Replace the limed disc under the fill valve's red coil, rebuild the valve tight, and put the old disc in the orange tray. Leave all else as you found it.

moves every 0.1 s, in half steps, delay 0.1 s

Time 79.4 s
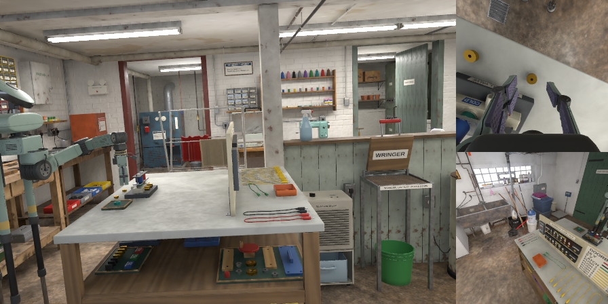C507 R347592741500600500464500593055e275545793

R504442499500506500500
R513444492500536500500
R526450482500572500500e536488481
R544460470500596500500e552480469
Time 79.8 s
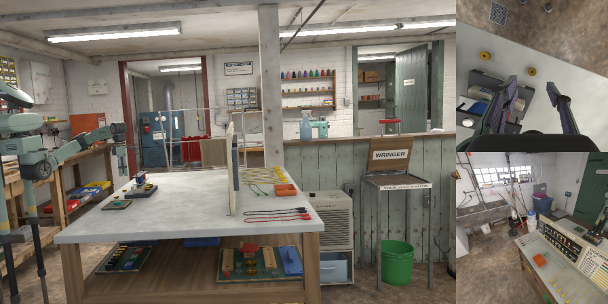C507 R348579740500600500475500597055e276538790

R561472461500608500500e569488460
R572476454500614500500
R576478451500616500500e576490447
R572480454500614498500e565484445
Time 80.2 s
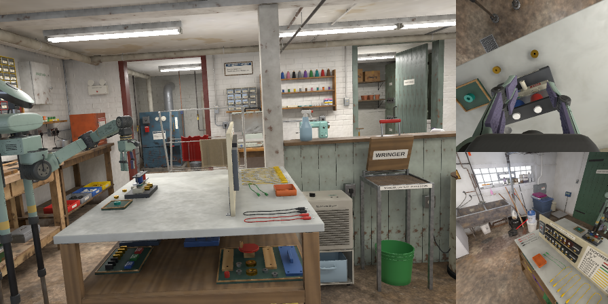C507 R360572732500600500550500587055e290537782

R565484459500614498500
R550506469500606498500e547510463
R533524479500590498500e522502481
R517530490500556498500e507502495
